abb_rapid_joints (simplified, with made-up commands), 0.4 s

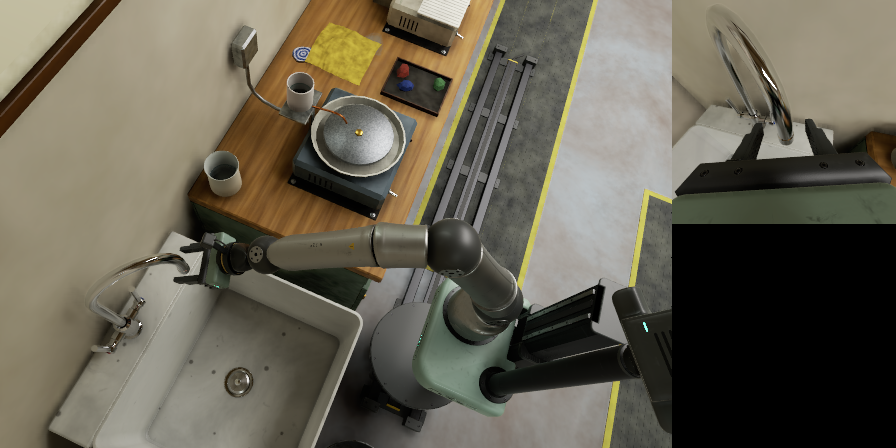R joints -21 28 -3 93 -107 -2 -72, 729 237 1103, 80 28 -53, 33 -94 0, 60. Torso joints 514. Base. Camera 378 433 2116, 8 -39 -92, -92 -39 9
MoveAbsJ [-20.8,28.4,-2.7,93.4,-107.4,-1.7,-72.1], v10, fine, tool0;
g_MoveTo 59.8;
Set_torso [513.6];
Set_base [0.0,0.0,0.0];

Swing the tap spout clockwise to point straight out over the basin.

MoveAbsJ [-17.4,31.3,1.5,90.4,-107.3,-0.7,-73.8], v50, fine, tool0;
Set_base [0.1,-0.2,0.0];
